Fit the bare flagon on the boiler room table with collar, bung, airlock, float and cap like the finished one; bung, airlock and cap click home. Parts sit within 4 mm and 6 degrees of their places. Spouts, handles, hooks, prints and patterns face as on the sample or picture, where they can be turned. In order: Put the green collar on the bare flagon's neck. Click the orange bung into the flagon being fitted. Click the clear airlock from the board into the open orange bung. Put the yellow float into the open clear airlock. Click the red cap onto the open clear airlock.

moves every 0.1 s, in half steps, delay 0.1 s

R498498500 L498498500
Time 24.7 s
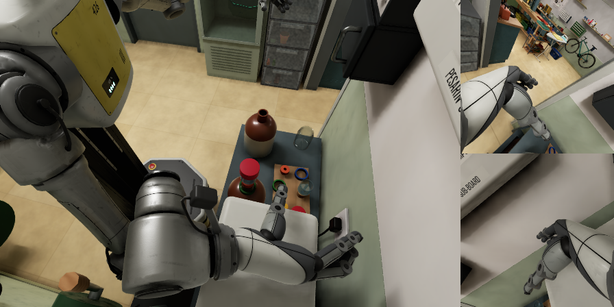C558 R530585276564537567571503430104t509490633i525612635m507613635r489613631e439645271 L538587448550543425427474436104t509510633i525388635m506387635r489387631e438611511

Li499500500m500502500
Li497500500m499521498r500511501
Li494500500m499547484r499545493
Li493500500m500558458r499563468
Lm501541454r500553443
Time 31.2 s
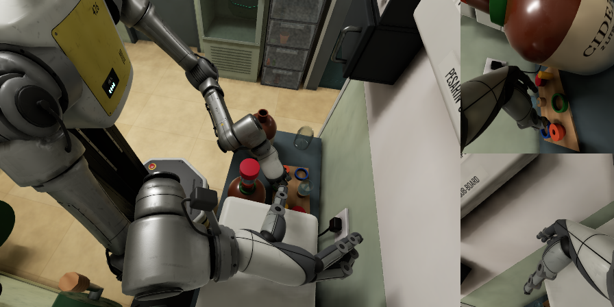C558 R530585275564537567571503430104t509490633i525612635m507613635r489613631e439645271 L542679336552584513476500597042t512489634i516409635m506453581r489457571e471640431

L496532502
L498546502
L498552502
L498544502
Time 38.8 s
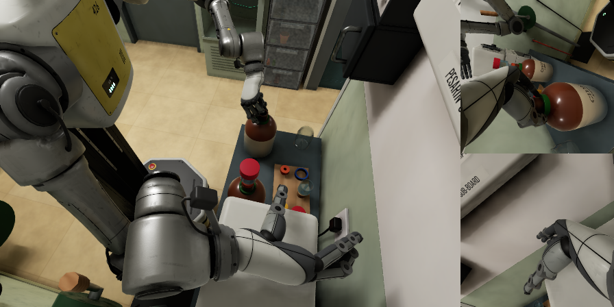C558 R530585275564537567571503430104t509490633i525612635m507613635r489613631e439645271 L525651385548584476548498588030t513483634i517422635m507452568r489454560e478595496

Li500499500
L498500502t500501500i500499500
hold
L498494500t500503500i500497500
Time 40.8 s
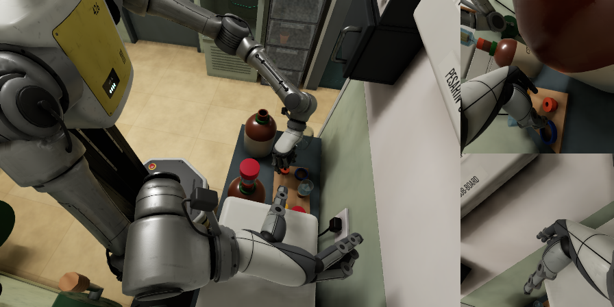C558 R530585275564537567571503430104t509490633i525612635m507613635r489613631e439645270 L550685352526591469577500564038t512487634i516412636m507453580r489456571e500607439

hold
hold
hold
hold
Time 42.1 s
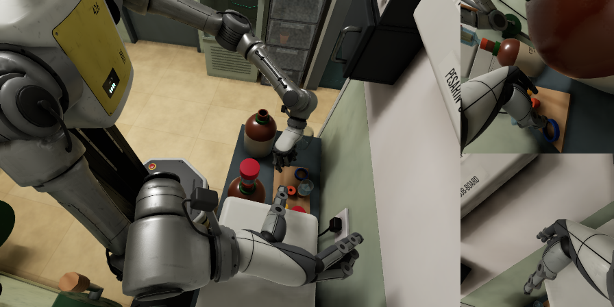C558 R530585275564537567571503430104t509490633i525612635m507613635r489613631e439645271 L550679352527591470575499566036t513486634i516415636m507453580r489456571e502604443

L497434474494466494500t500498499i501506499m500500499e506474532
L498450458494464494500t500502500i500502500m500500501
L499476448494462494500t501497500i500502500
L499498442494462492500t501496500
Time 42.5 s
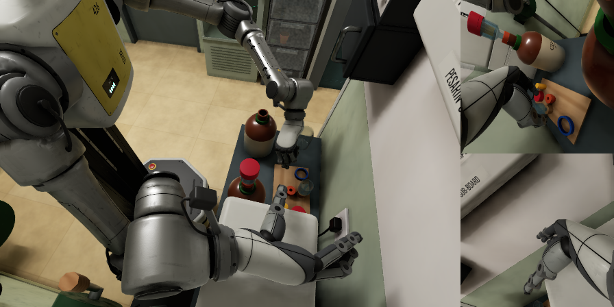C558 R530585275564537567571503430104t509490633i525612635m507613635r489613631e439645270 L551665345540589477553498585031t513484634i516419635m507453580r489456571e503599449

L497520442494464492500i500505500m500500499
L497538448494464492500t500499500i500501500m500499500
L500556456495462490500t500499500
L500566466497464490500i500498500
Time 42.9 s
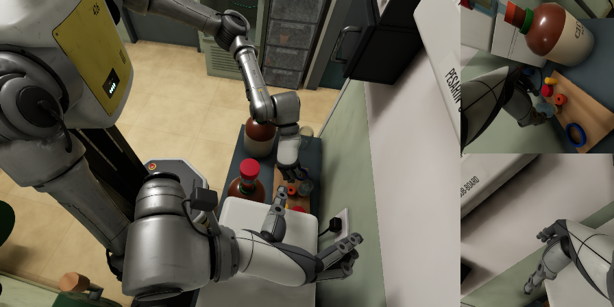C558 R530585275564537567571503430104t509490633i525612635m507613635r489613631e439645270 L551671333549586487528499596027t514480634i516421635m507453580r489456571e496614440

L497566482496476494500
L496558498498488496500
L498536504
hold
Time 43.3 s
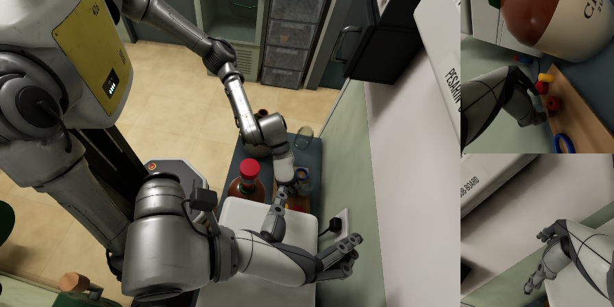C558 R530585275564537567571503430104t509490633i525612635m507613635r489613631e439645270 L551682330553584493513500599027t514480634i516419635m507453580r489456571e489625434

hold
hold
hold
L498512500
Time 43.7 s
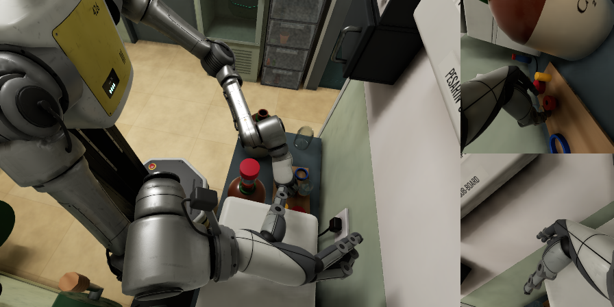C558 R530585275564537567571503430104t509490633i525612635m507613635r489613631e439645270 L551684330554584493513500599027t514480634i516419635m507453580r489456571e488626433

L500526500
L500528500
L498522502
hold
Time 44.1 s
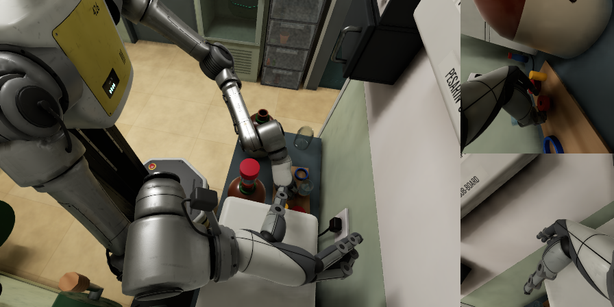C558 R530585275564537567571503430104t509490633i525612635m507613635r489613631e439645270 L551689330554584493513500599027t514480634i516419635m507453580r489456571e486627431

L498502502
hold
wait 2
Lt501497500i500504500
Lt501495500i500505500
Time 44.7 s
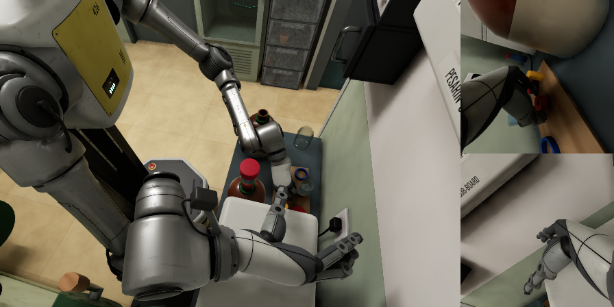C558 R530585275564537567571503430104t509490633i525612635m507613635r489613631e439645270 L551691330554584493513500599027t514480634i516419635m507453580r489456571e486628431

Li500505500
Lt501496500i500505500
Lt501497500i500505500
Lt501497500i500505500
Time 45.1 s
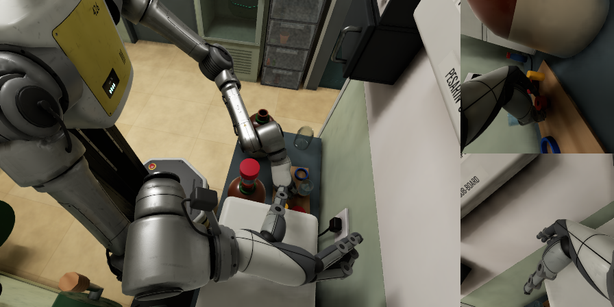C558 R530585275564537567571503430104t509490633i525612635m507613635r489613631e439645270 L551690330554584493513500599020t514475634i517425636m507453580r489456571e486628431

Lt500496499i500506498m500500499
Lt501485496i502516495m500500497r500500498
Lt502474492i503525491m500500496r500500497
Lt503472491i504526491r500500497
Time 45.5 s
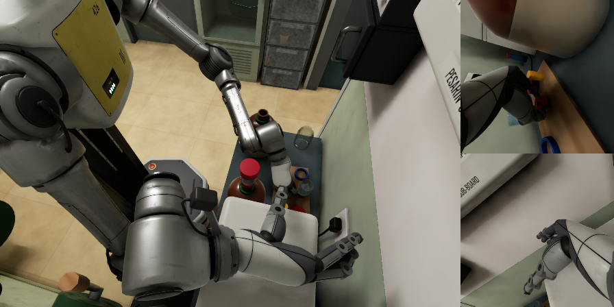C558 R530585275564537567571503430104t509490633i525612635m507613635r489613631e439645270 L551690330554584493513500599017t515473634i517428635m507452578r489456570e486628431

L498486502t502473492i504526491m500500497r500500497
L498464504t502473492i505527491m500500497r500500497
L495440512t502474492m500500497r500500497
L489422523500504500500t502474491m500500497r500499497
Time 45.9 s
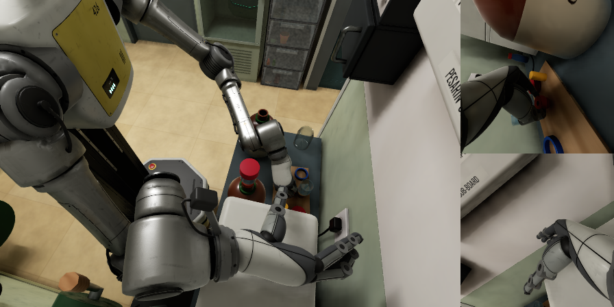C558 R530585275564537567571503430104t509490633i525612635m507613635r489613631e439645270 L551685330554584493513500599015t515472634i517428635m507452574r489456566e488626434

L482412535500510500500t502474492i503527490m500500497r500499497
L480410545500514500500t502474492m500500497r500499497
L477412553500514500500t502474492m500500497
L473416559500516502500t502474492m500500497r500499498
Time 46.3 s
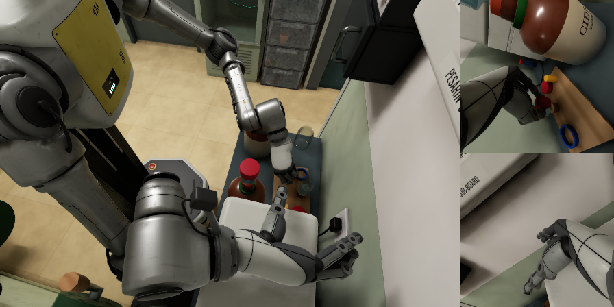C558 R530585275564537567571503430104t509490633i525612635m507613635r489613631e439645270 L548669336554584490519500598015t515472634i519428636m507452571r489455562e492619445

L471420565500518502500t502474492m500499498
L470424571500518502500t503474492r500498499
L466428574502518502500t503474492m500499499
L464434576502518502500t503474492
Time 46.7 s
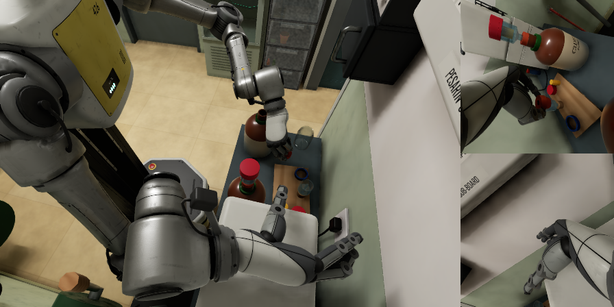C558 R530585275564537567571503430104t509490633i525612635m507613635r489613631e439645270 L542652350552583483531500595016t515472634i519428636m507452568r489454560e496605463

L464442580500518502500t503474492
L463448586500518502500t503474492
L461458588500514502500t503474492
L459472588500510502500t503474492
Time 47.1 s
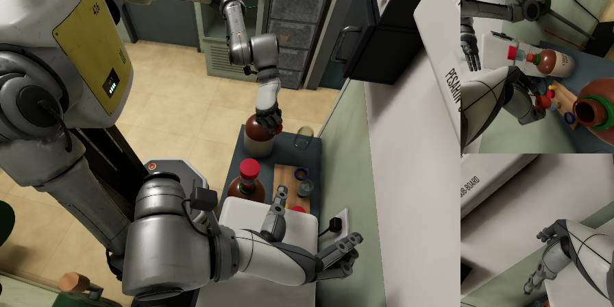C558 R530585275564537567571503430104t509490633i525612635m507613635r489613631e439645270 L534638369549583476544500590016t515472634i519428636m507451568r489453560e491585487

L464488580502508502500t504474492
L471498563t504474492
L480504539t504474492
L491504518
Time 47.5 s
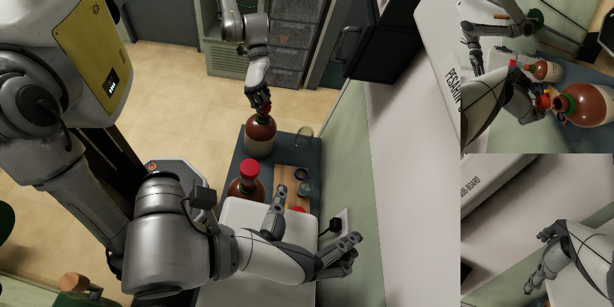C558 R530585276564537567571503430104t509490633i525612635m507613635r489613631e439645270 L527635383548584474548500588016t515472634i519428636m507451568r489453560e484579497

hold
hold
hold
hold
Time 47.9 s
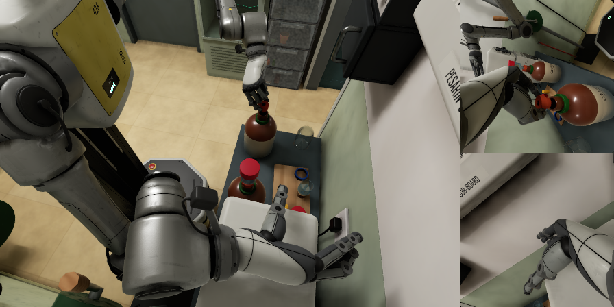C558 R530585276564537567571503430104t509490633i525612635m507613635r489613631e439645270 L526636385547584474548500588016t515472634i519428636m507451568r489453560e482578498

hold
hold
L498498498
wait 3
L498506502494500500500
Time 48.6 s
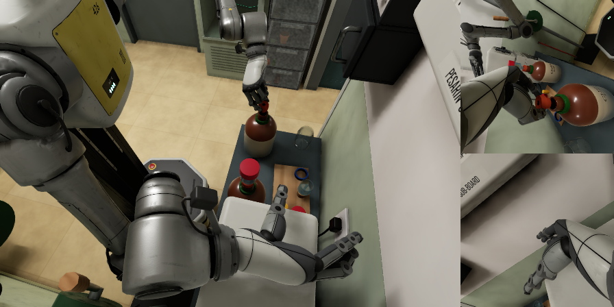C558 R530585275564537567571503430104t509490633i525612635m507613635r489613631e439645270 L526636385547584474548500588016t515472634i519428636m507451568r489453560e483579498

L500512504488500499500
L502512504
L500510502496500500500
L498508500
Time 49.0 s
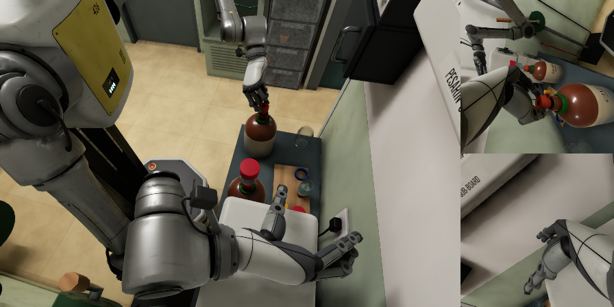C558 R530585276564537567571503430104t509490633i525612635m507613635r489613631e439645270 L527639385547582469548505587016t515472634i519428636m507451568r489453560e481581500

L498506500
L498506500t506474492
L498504500t506474492
L496502500t507474492
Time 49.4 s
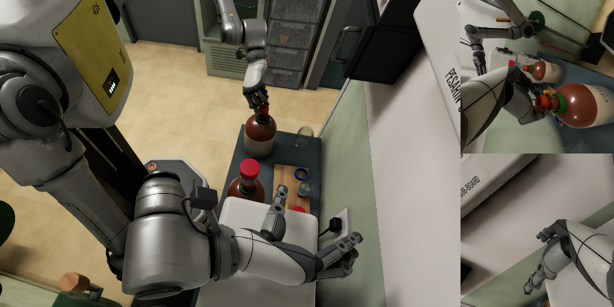C558 R530585276564537567571503430104t509490633i525612635m507613635r489613631e439645270 L527640385548582469548505587016t515472634i519428636m507451568r489453560e480582499

Lt507474492
Lt507474492
Lt507474492
Lt507474492
Lt507474492
L498502500t508469489i503531487
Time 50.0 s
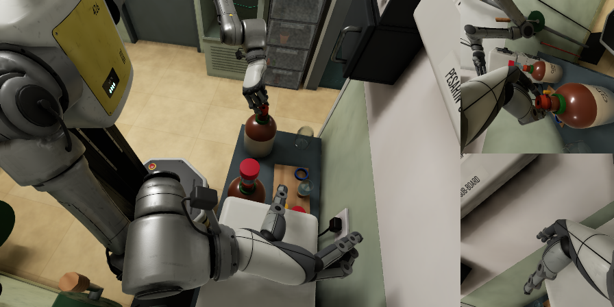C558 R530585276564537567571503430104t509490633i525612635m507613635r489613631e439645270 L527640385548582469548505587016t515472634i519428636m507451568r489453560e480582499

L498510500t508465486i503536484
L500520500t509464485i507535484
L500526498t508464485
L502532496t504464486i507536484
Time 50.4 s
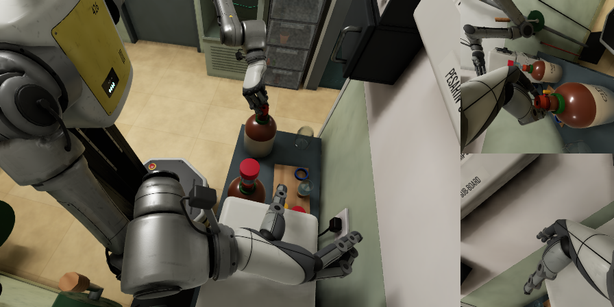C558 R530585276564537567571503430104t509490633i525612635m507613635r489613631e439645271 L527641385548582468549505587015t515472633i516429635m507451567r489453560e480583499

L504534496t504464486
L504526498t504463486
Lt504465486i506533485
Lt504465486
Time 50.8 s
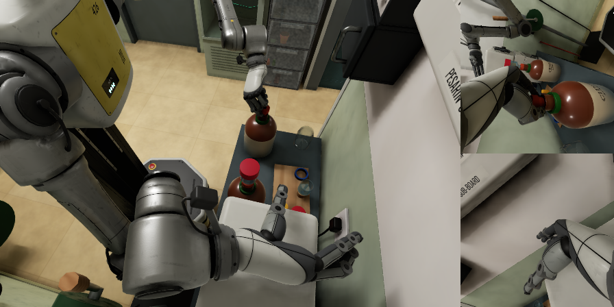C558 R530585276564537567571503430104t509490633i525612635m507613635r489613631e439645271 L527644385548582469549505587009t516468633i517434634m507451567r489453560e481585498

Lt504465486
Lt504465485
Lt504465485
Lt504465485
Lt504465485
L496510502t504465485
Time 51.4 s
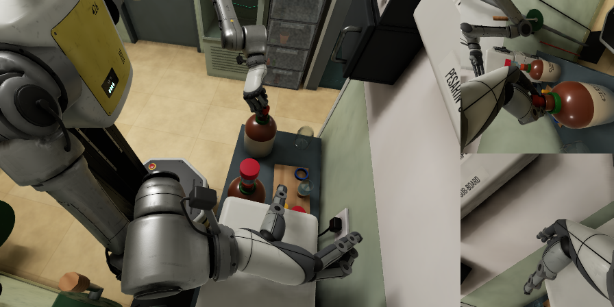C558 R530585276564537567571503430104t509490633i525612635m507613635r489613631e439645271 L528644385548582469548505587009t516468633i517434634m507451567r489453560e481585498

L494506502t504465485
L494502504t504465486
L492498504t504465486
Lt504465486
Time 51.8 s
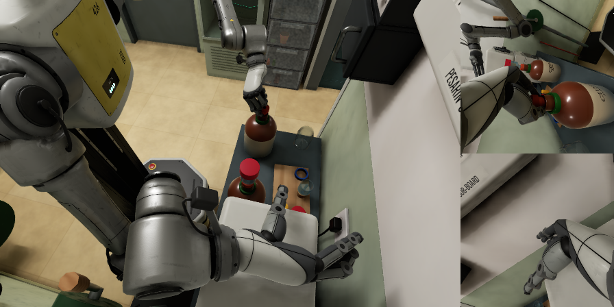C558 R530585275564537567571503430104t509490633i525612635m507613635r489613631e439645270 L527644385548582469548505587009t516468633i518433634m507451567r489453560e480584499

Lt504466485i506534483
Lt504466485
Lt504466485
Lt504466486
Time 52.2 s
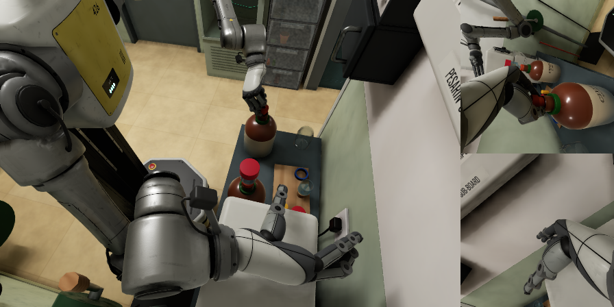C558 R530585275564537567571503430104t509490633i525612635m507613635r489613631e439645270 L527644385548582469548505587009t516468633i517433634m507451567r489453560e480584499

Lt504466486
Lt503473490i505526489
Lt501491498i502509498
L498502500t500501500i500500501
Li500499500
Lt500501500
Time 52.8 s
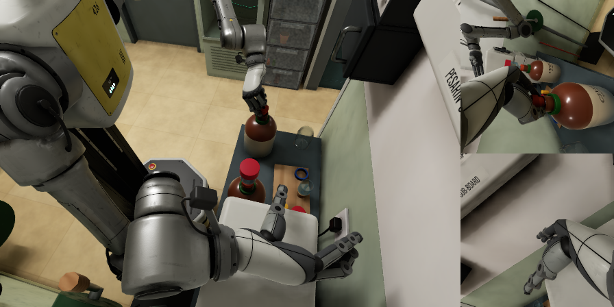C558 R530585275564537567571503430104t509490633i525612635m507613635r489613631e439645270 L526644385548582469548505587012t515469633i517430635m507451567r489453560e480584499

Lt500501500i500500499
L498498502t499503500i500499500
L498484502t499508500i500493500m500501503r500501503
L500468500t498511501i500490500m500502507r500503506
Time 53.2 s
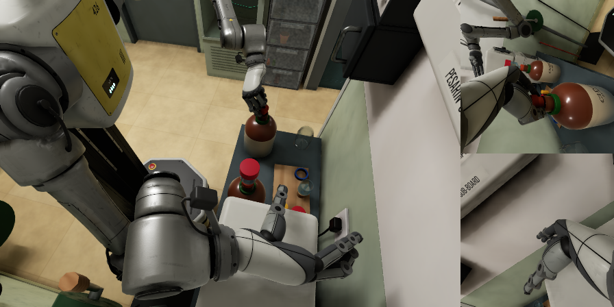C558 R530585276564537567571503430104t509490633i525612635m507613635r489613631e439645270 L527643385548582469548505587016t515472633i517428635m507451568r489453561e480584499

L498460500t499507501m500502508r500503507
L496464500i500497501m500501508r500502507
L498478500m500500506
Lt500499500r500500503
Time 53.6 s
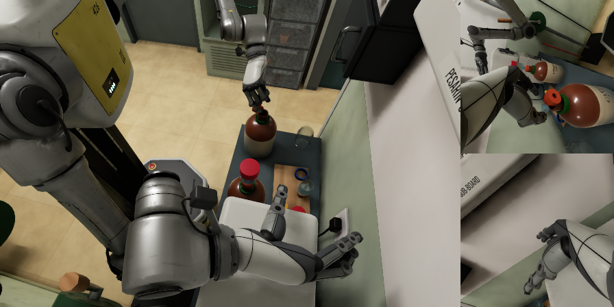C558 R530585276564537567571503430104t509490633i525612635m507613635r489613631e439645270 L527636385548582469548505587026t514479634i516420636m507454578r489457570e481579500

hold
Lr500500501
hold
Lt500498500i500504499
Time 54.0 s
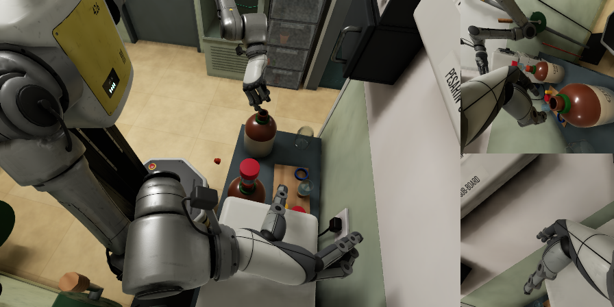C558 R530585276564537567571503430104t509490633i525612635m507613635r489613631e439645270 L527636385548582469548505587025t514478634i517421636m507453580r489456571e481579500

Lt501495500i500507499
L498500500t501492501i500510500
Lt501490500i500511500
Lt502490500i501510500
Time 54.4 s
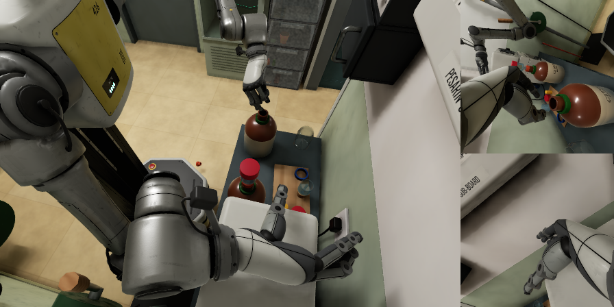C558 R530585276564537567571503430104t509490633i525612635m507613635r489613631e439645270 L527636385547582469548505587013t515471634i517430636m507453580r489457571e481579500

Lt502489500i500505500
Lt501495500i500505500m500500501
Lt500497500i500503500
hold
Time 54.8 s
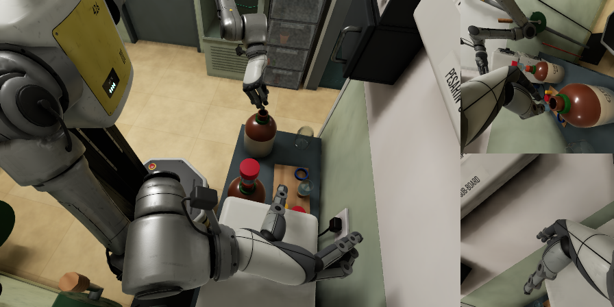C558 R530585276564537567571503430104t509490633i525612635m507613635r489613631e439645270 L527636385547582469548505587001t516462634i517437636m507453580r489457571e481579500

Lt501495498i501505498m500500497r500500498
Lt500499500i500501500m500499500r500500501
Lt500499500i500502500r500500501
Lt500497499i500503499m500500498r500500498
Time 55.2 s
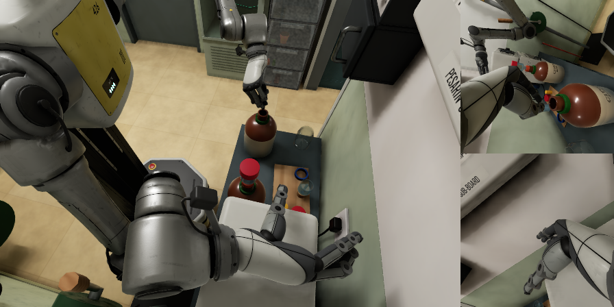C558 R530585276564537567571503430104t509490633i525612635m507613635r489613631e439645270 L527636385547582469548505587000t517460634i517440635m507453580r489457571e481580500

Lt500501500i500499500m500500501r501500500
L498504500t500501501r500500501
L498514500r500500502
L500522500
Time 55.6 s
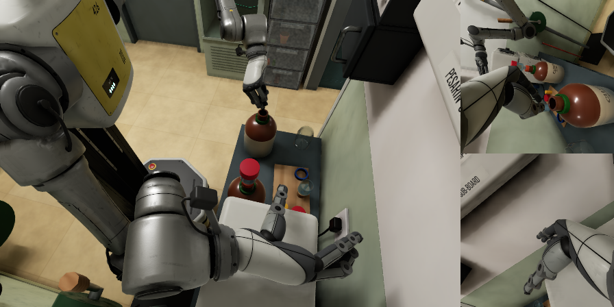C558 R530585275564537567571503430104t509490633i525612635m507613635r489613631e439645270 L527638385547582469548505587000t517461634i517439635m507453581r489457572e481580500

L502524498
L502520498502500500500
L500514498
L500508500
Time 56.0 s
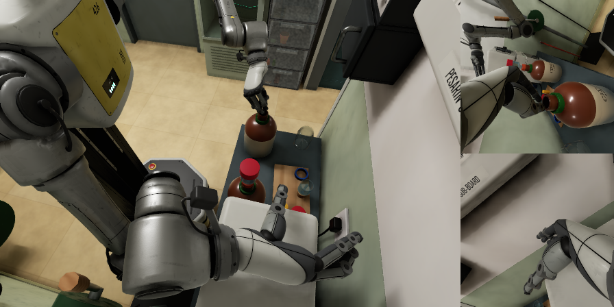C558 R530585276564537567571503430104t509490633i525612635m507613635r489613631e439645270 L528642385547583470548504587000t517460635i517439635m507453581r489457572e481583498

hold
hold
L498500500
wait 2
L498502500
L500506500
L500508500
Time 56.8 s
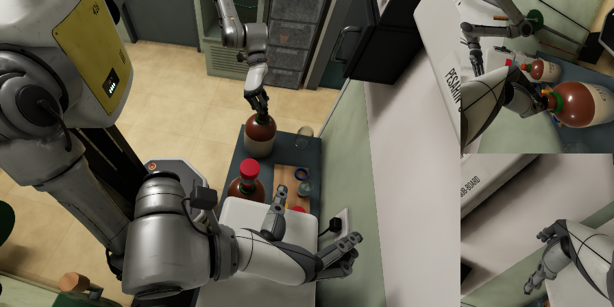C558 R530585276564537567571503430104t509490633i525612635m507613635r489613631e439645270 L528643385547583470548504587000t517460635i517439635m507453581r489457572e481583498

L500508498t500501500
L500510498
hold
Lt500502500
hold
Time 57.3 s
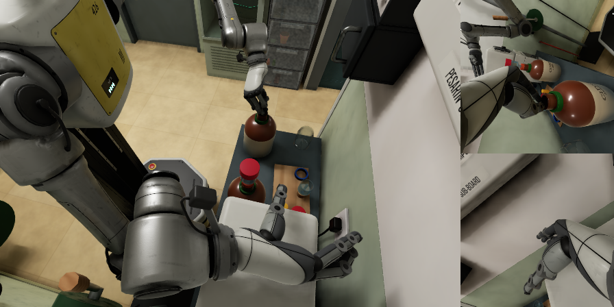C558 R530585276564537567571503430104t509490633i525612635m507613635r489613631e439645271 L528643385548583470548504587000t517459634i517439635m507453581r489457572e481584498

hold
L500508498
Lt500502501
L500506498
L496504502t500503502
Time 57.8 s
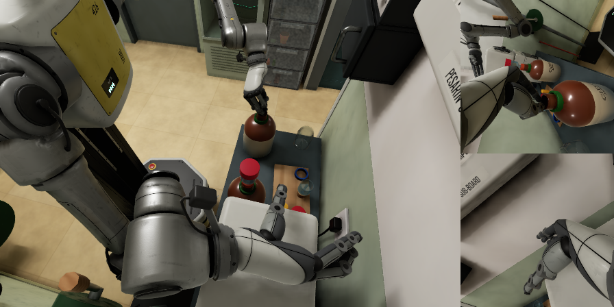C558 R530585276564537567571503430104t509490633i525612635m507613635r489613631e439645271 L527643385548583470548504588000t517459633i517439635m507453581r489457572e481584498

L494494504
L494470504
L494450502
L494462500t500499499
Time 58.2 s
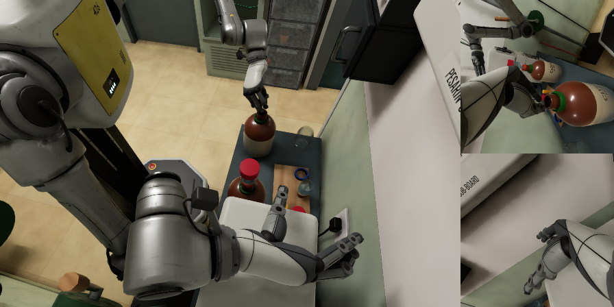C558 R531585275564537567571503430104t509490633i525612635m507613635r489613631e439645270 L527637385547583470548504587000t516462635i517439635m507453581r489457572e481580500

hold
hold
Lt500499500
hold
